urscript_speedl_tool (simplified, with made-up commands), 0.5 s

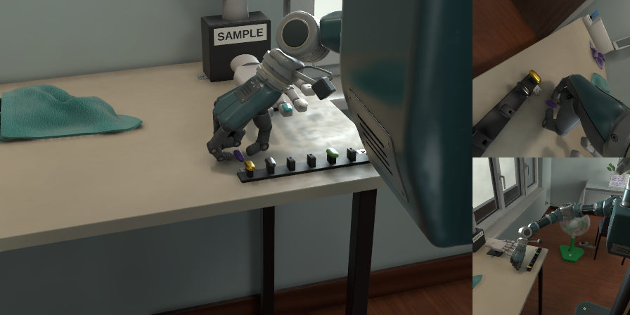R -6 534 1033, -7 98 19, -91 1 -41, 12, tips 17 28 106, 17 66 108, 7 44 74, -10 40 66, -21 39 59. Base. Camera 534, -1 46 89, 100 2 0

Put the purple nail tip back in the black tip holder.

speedl(in_tool([-0.002, 0.002, 0.005, -0.02, -0.01, 0.00]), a=5)
rq_move(235)
set_thumb([0.000, 0.010, 0.000])
set_index([0.001, -0.011, -0.001])
set_middle([0.000, 0.000, 0.000])
set_ring([0.000, 0.000, 0.000])
set_little([0.000, 0.000, 0.000])
set_base([0.000, 0.000, 0.000])
